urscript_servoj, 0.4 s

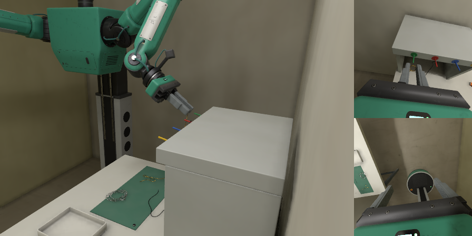R joints 98 8 -77 83 -84 105 -104, 575 56 416, 0 0 -100, 0 -100 0, 110. L joints -24 128 -23 118 54 -70 146, 391 698 260, -1 82 -57, 100 0 -1, 17. Torso joints 763. Camera 1050 976 464, -86 -40 -31, -43 90 3
servoj([1.7054, 0.1456, -1.3475, 1.4449, -1.4677, 1.8255, -1.8120]) # right
rq_move(0) # right
servoj([-0.4146, 2.2422, -0.3930, 2.0643, 0.9511, -1.2224, 2.5487]) # left
rq_move(215) # left
set_torso([0.763])

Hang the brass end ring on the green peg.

servoj([1.7039, 0.1466, -1.3483, 1.4457, -1.4686, 1.8243, -1.8126]) # right
servoj([-0.4013, 2.2182, -0.4427, 1.9994, 0.9248, -1.1608, 2.5159]) # left
rq_move(226) # left
set_torso([0.764])
